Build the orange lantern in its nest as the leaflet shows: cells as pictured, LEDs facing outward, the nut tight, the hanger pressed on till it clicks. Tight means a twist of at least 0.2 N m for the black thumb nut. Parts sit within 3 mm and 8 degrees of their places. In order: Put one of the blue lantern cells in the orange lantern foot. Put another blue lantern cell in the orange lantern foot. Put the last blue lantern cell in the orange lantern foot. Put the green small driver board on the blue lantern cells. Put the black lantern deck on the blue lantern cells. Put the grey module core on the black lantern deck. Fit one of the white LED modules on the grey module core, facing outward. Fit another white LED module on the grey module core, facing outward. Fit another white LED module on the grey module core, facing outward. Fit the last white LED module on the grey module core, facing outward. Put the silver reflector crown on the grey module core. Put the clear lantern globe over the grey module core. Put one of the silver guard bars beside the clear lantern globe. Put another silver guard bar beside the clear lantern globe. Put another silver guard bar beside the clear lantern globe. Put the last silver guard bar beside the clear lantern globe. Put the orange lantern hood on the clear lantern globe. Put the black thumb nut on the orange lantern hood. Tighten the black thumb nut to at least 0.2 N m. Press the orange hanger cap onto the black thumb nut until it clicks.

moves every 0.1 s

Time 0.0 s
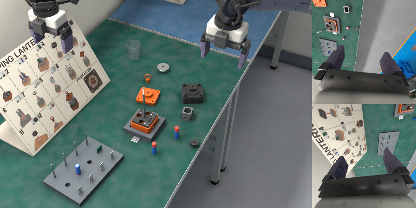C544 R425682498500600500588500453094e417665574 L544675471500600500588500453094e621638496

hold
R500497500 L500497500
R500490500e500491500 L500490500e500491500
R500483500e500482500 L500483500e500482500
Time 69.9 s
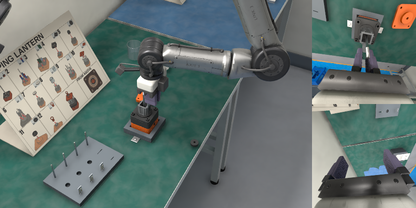C544 R389674432500600500588500453094e381657508 L496727485500600500547500588013e577681478

L500507500e501502508
L500514500e502504516
L500516501e501504514
L500513501
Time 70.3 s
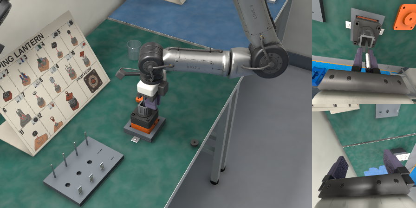C544 R389674432500600500588500453094e381657508 L496732485500600500547500588013e577682483

L500508499
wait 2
L500502500500500500500
hold
L500502500500500500510
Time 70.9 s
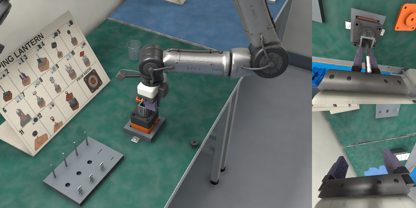C544 R389674432500600500588500453094e381657508 L496733485500600500547500588013e577682483

L500502500500500500507
hold
hold
hold
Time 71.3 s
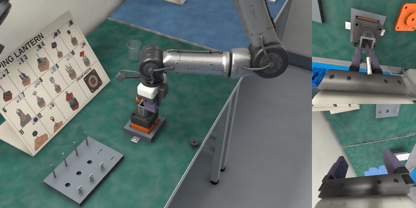C544 R389674432500600500588500453094e381657508 L496734485500600500547500588020e578682483

hold
hold
L500499500
hold
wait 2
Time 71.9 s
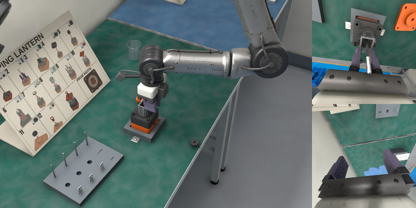C544 R389674432500600500588500453094e381657508 L496733485500600500547500588020e577682483

L500492500
L500484498
L500479487
L499480474500500500508
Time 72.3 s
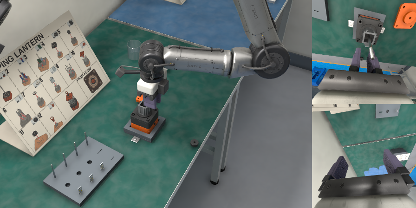C544 R389674432500600500588500453094e381657508 L496727482500600500547500588020e578682482

L493491461500501500500e493496476
L485504454e485498474
L475514454500502500500e474503477
L467518460500503500500e465506482
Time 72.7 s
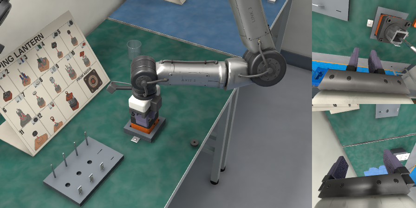C544 R389674432500600500588500453094e381657508 L489729464500600500549500587028e572681472

L462521466500503500500e460508484
L459522467500503500500e457507486
L459523468500503500500e456505487
L460522469499503501500e456502488
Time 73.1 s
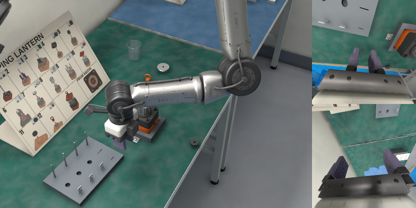C544 R389674432500600500588500453094e381657508 L472739450500600501553499585028e554684466

L463521472499503501500e458500489
L468519476e462499491
L478516483500501500500
L489513491500501500500
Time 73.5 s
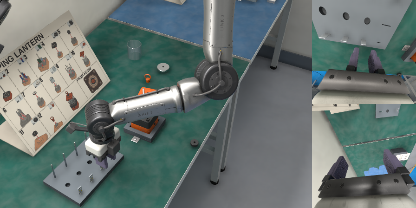C544 R389674432500600500588500453094e381657508 L461745441500600500555500584028e539683462

L497508497
hold
hold
hold
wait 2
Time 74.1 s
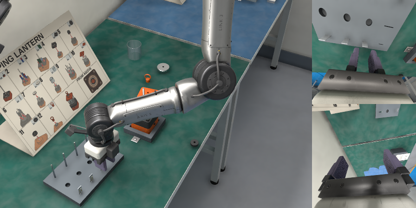C544 R389674432500600500588500453094e381657508 L461747440500600500555500583028e538684462

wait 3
L500506501
L500511501
L499513501
L499510500
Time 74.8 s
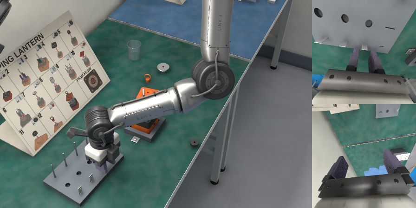C544 R389674432500600500588500453094e381657508 L461751441500600500555500583028e536684463

L500506499
L501503499499500500500
hold
L500500501500500500472
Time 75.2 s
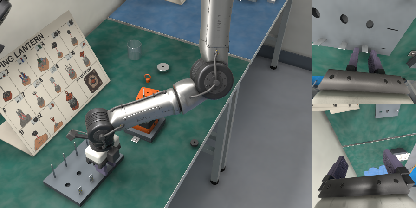C544 R389674432500600500588500453094e381657508 L461753441500600500555500583028e536684463

hold
hold
hold
hold
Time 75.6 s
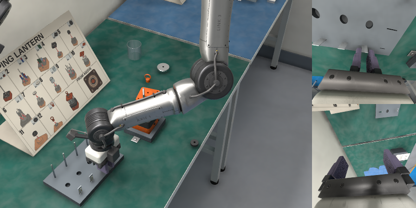C544 R389674432500600500588500453094e381657508 L461753441500600500555500583014e536684463

hold
L500500500
hold
hold
L500492500
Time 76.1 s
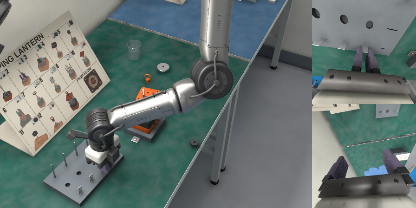C544 R389674432500600500588500453094e381657508 L461753441500600500555500583013e536684463

L500484500
L500473500
L501467501500501500500
L505469508500509500500e514495490
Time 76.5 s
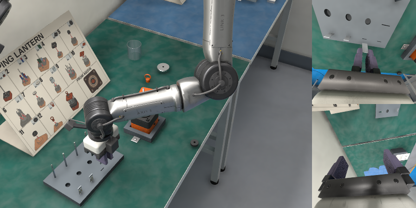C544 R389674432500600500588500453094e381657508 L461741441500600500556501583013e539683462

L510476516500517500500
L515482524500525500500
L518485530501530500500
L522486535501536499500
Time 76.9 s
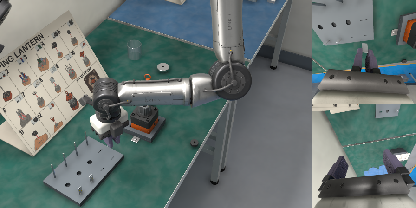C544 R389674432500600500588500453094e381657508 L467733452499600500583501556013e547681459

L525485539500541499500e525490489
L527485542500544499500e524488488
L527485543500544499500e521488489
L525486541501542500500e516489491
